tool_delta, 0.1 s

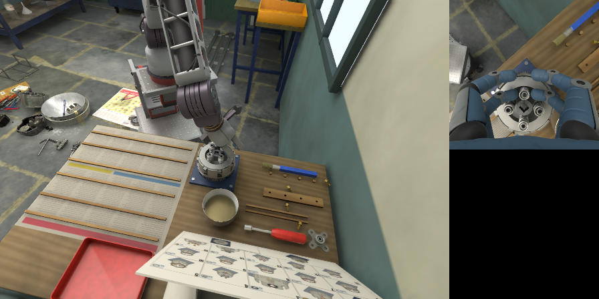R 40 527 452, 32 91 26, 63 0 -77, 21, tips 18 -18 130, 18 18 130, -18 19 131, -18 -18 131. Camera 626, 4 77 64, 100 -5 0

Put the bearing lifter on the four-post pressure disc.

R507504485498500504506t500496500i500504500m500504500r500496500
